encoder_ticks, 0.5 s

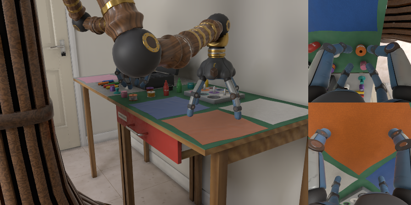R joints -93 -29 76 112 29 -103 -64, 512 -286 858, 0 0 -100, 0 100 0, 195, tips 0 -110 179, 109 0 179, 0 109 179, -109 0 179. L joints 62 53 -124 130 42 -92 124, 381 125 897, 0 0 -100, -71 -71 0, 64, tips 0 42 179, 42 0 179, 0 -42 179, -41 0 179. Torso joints 503. Base. Camera -126 -1003 1134, 46 85 -26, 87 -48 -3
986,1714,2915,3326,2381,879,1322,195,0,-110,179,109,0,179,0,109,179,-109,0,179,2748,2653,636,3529,2521,997,3463,64,0,42,179,42,0,179,0,-42,179,-41,0,179,503,0,0,2048

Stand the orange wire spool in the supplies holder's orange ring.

986,1714,2915,3325,2381,879,1322,195,0,-110,179,109,0,179,0,109,179,-109,0,179,2752,2652,625,3526,2514,1004,3462,65,0,43,179,42,0,179,0,-42,179,-42,0,179,503,0,0,2048
